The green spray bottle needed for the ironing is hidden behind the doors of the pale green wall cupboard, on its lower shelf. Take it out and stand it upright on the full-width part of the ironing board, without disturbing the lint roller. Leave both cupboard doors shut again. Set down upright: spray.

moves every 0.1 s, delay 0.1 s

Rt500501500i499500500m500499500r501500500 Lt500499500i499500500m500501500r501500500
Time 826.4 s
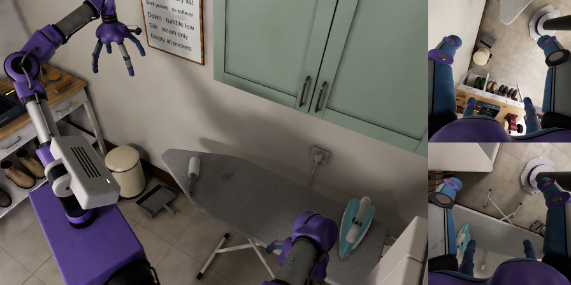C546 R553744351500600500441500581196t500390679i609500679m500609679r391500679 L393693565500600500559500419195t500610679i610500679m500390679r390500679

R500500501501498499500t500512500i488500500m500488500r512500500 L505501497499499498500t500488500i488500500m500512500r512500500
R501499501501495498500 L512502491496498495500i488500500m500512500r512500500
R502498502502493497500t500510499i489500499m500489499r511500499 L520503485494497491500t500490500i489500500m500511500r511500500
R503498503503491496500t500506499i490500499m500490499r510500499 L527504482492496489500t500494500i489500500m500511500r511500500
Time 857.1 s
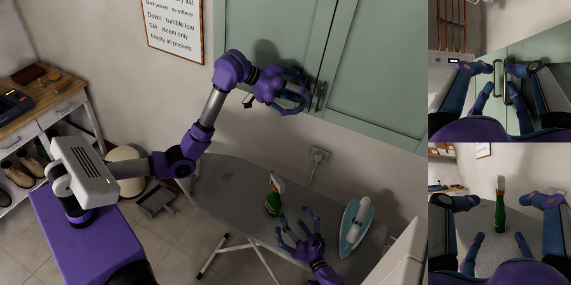C546 R571790427467500594567571523116t500432678i567500678m500568679r432500678 L567672471589546500468563571044t500532679i532500679m500468679r470500679

L501501503500499500500t500500499
Lr496501501
hold
Lr494502502
Lr494503502
Lr493503502
hold
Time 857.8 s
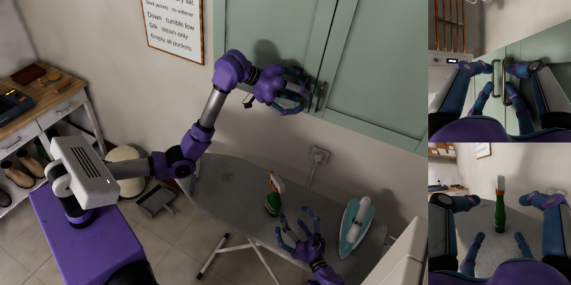C546 R571790427467500594567571523116t500432678i567500678m500568679r432500678 L567672471589546500467563570044t500532679i532500679m500468679r471498678

R501501500 Lr492504502
Lr492504503
Lr491504503
Lr491504503
Lr491504503
L500500503
L497499504r490504503
L493498505
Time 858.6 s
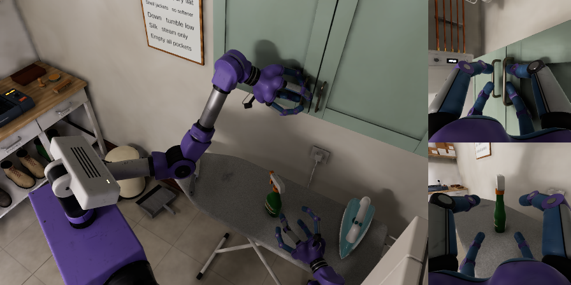C546 R571791427467500594567571523116t500432678i567500678m500568679r432500678 L567672471589546500467563571044t500532679i532500679m500468679r470499679

L488496507500499501500
L482495508r491504502
L472492505499500501500
L463490500r495503501
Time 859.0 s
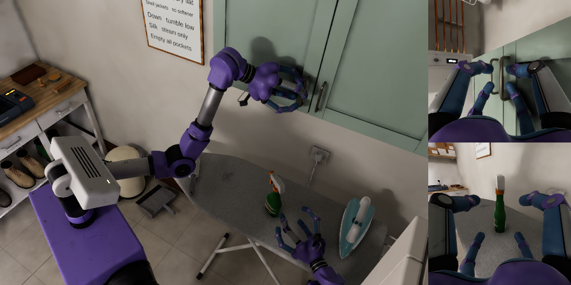C546 R571791427467500594567571523116t500432678i568500678m500568679r432500678 L561670474589546501466562570044t500532679i532500679m500468679r463502680

L459489494500500499500r503499499
R500500500 L461491491501499498500r507497498
L466493488501500498500r507497498
L471495487
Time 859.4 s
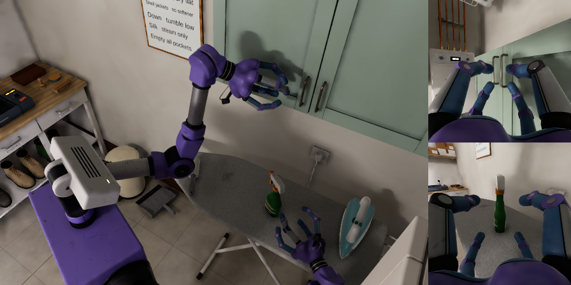C546 R571791427467500594567571523116t500432678i568500678m500568679r432500678 L544666471590544502467563570044t500532678i532500679m500468679r465501680

L478496488501501499500
L485497491501501499500
L492499495
hold
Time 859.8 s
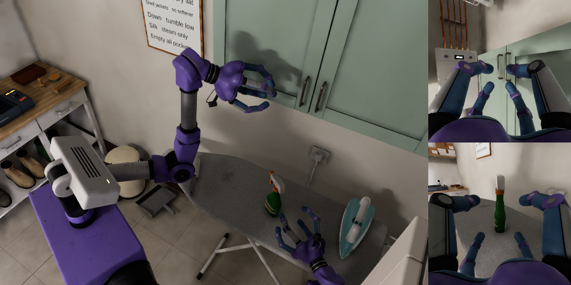C546 R571791427467500594567571523116t500432678i568500678m500568679r432500678 L536664467591542502469563571044t500532678i532500679m500468679r468501679

hold
hold
hold
hold
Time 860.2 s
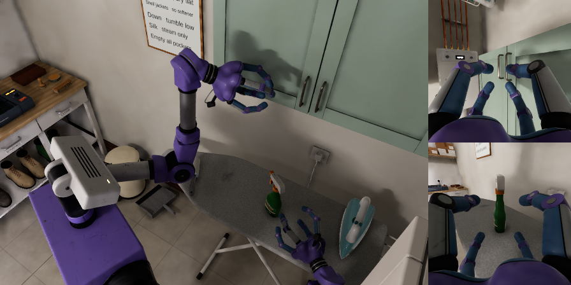C546 R571791427467500594567571523116t500432678i567500678m500568679r432500678 L535664467591542502469563571044t500532678i532500679m500468679r468501679

hold
hold
hold
hold
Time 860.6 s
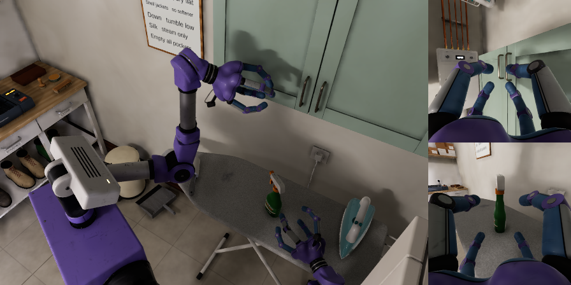C546 R571791427467500594567571523116t500432678i568500678m500568679r432500678 L535664467591542502469563571044t500532678i532500679m500468679r468501679

hold
hold
hold
hold
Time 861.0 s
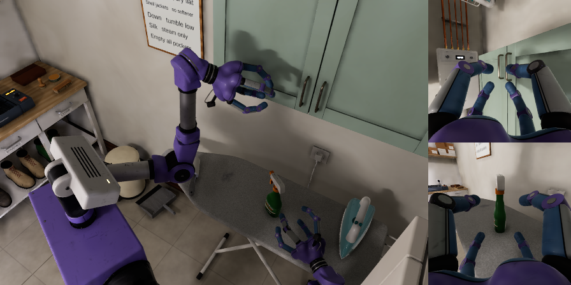C546 R571791427467500594567571523116t500432678i567500678m500568679r432500678 L535664467591542502469563571044t500532678i532500679m500468679r468501679

done
